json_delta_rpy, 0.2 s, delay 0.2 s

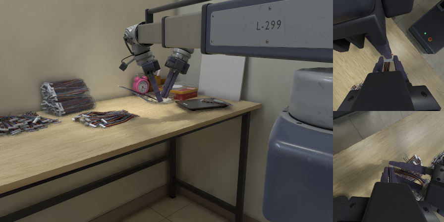R 706 -149 845, 13 43 -89, 52 74 43, 2. L 717 -133 834, -19 -28 -94, -82 57 0, 29. Camera -26 539 1040, 70 -67 -25, -69 -72 0

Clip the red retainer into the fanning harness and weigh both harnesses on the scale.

{"right": {"position": {"x": 0.0, "y": 0.1, "z": 0.0}, "grip": 0.00}, "left": {"position": {"x": 0.0, "y": 0.1, "z": 0.0}, "grip": 0.01}}
